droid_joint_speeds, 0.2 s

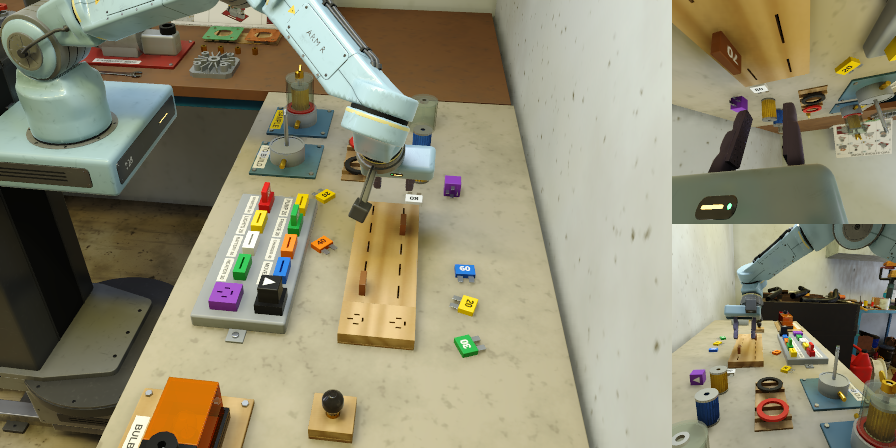R joints 8 63 -35 64 -91 -102 73, 666 -169 87, 1 51 -86, -100 1 -1, 38. Torso joints 506. Camera 709 -975 620, -11 79 -61, 99 14 0

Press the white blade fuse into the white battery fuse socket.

[-0.33, 0.18, -0.09, -0.11, -0.06, 0.37, 0.10, 0.48, 0.000]
